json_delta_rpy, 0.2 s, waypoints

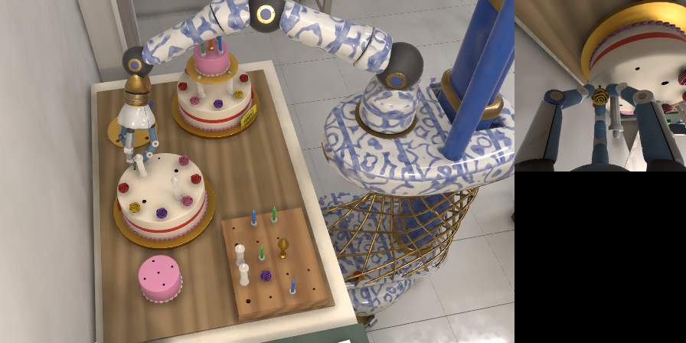R 715 -31 131, 21 42 -88, -64 74 20, 20, tips 0 -18 146, 16 9 146, -16 9 146. Base. Camera 580 899 1217, -12 -60 -79, -98 19 0

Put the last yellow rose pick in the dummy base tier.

{"arm": {"position": {"x": 3.1, "y": 5.5, "z": 6.0}, "rotation": {"roll": -10.0, "pitch": 4.5, "yaw": -2.4}, "grip": 0.04, "thumb": {"thumb_x": 0.0, "thumb_y": 12.7, "thumb_z": -6.1}, "index": {"index_x": -15.9, "index_y": -9.4, "index_z": -9.2}, "middle": {"middle_x": 16.9, "middle_y": -9.3, "middle_z": -9.8}}, "base": {"forward": 0.5, "left": 0.3, "turn_left": 0.0}}
